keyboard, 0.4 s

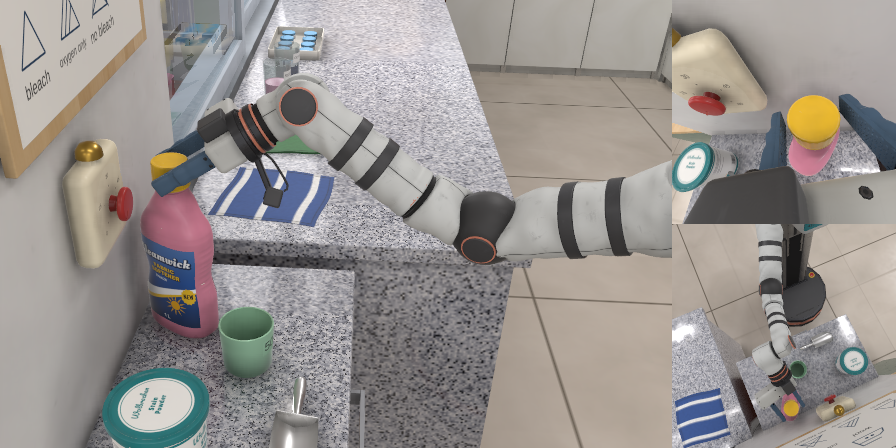R -209 434 816, -85 51 -13, -15 0 99, 64. Camera 684, 1 51 86, 100 -3 0

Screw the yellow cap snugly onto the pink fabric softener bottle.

> d2 r1 w3 q6 x40
